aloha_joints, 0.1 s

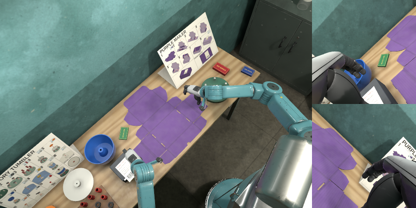R joints 77 34 -62 97 39 -81 53, 626 -169 960, 9 0 -100, 100 0 9, 81, tips 15 -1 124, 21 94 125, 4 97 125. L joints 63 47 -35 107 45 -87 36, 587 289 998, 9 0 -100, -100 0 -9, 79, tips 15 -1 125, 21 -94 126, 4 -96 125. Torso joints 262. Base. Camera 256 300 2067, 39 -24 -89, -69 -71 -11
[1.102, 0.822, -0.614, 1.859, 0.782, -1.523, 0.626, 0.83, 0.015, -0.001, 0.125, 0.021, -0.094, 0.126, 0.004, -0.096, 0.125, 1.346, 0.599, -1.077, 1.688, 0.675, -1.415, 0.922, 0.85, 0.015, -0.001, 0.124, 0.021, 0.094, 0.125, 0.004, 0.097, 0.125, 0.262, 0.000, 0.000, 0.000]

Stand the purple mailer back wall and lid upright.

[1.101, 0.718, -0.674, 1.732, 0.670, -1.423, 0.614, 0.77, 0.015, -0.002, 0.124, 0.021, -0.091, 0.125, 0.004, -0.092, 0.125, 1.317, 0.558, -1.090, 1.544, 0.615, -1.279, 0.880, 0.75, 0.015, 0.004, 0.124, 0.021, 0.090, 0.125, 0.004, 0.092, 0.125, 0.262, 0.000, 0.000, 0.000]
